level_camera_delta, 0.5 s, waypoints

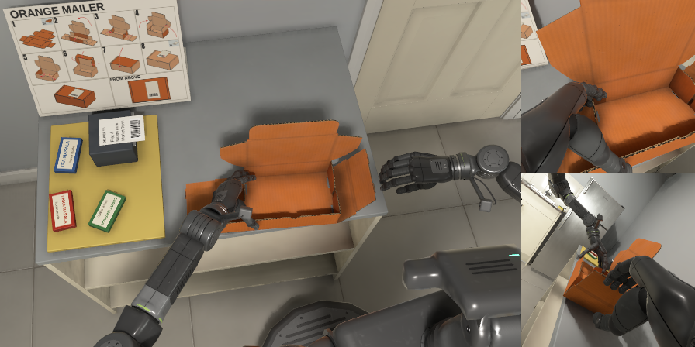R 347 1126 481, -62 79 -4, -78 -62 -5, 47, tips 15 16 124, 21 78 125, 4 78 125, -13 79 122, -27 80 110. L 10 1183 465, 56 82 10, 10 5 -99, 96, tips 15 16 121, 22 -109 123, 9 -112 123, -15 -110 120, -28 -102 104. Base. Camera 2048, 2 91 42, 100 -2 0

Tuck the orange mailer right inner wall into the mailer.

R494537502499501516500t500500500i500500500m500501500r500500500l500500500 L500507499496500499500t499499500i500500500m495503501r502504501l500499500 B500500500
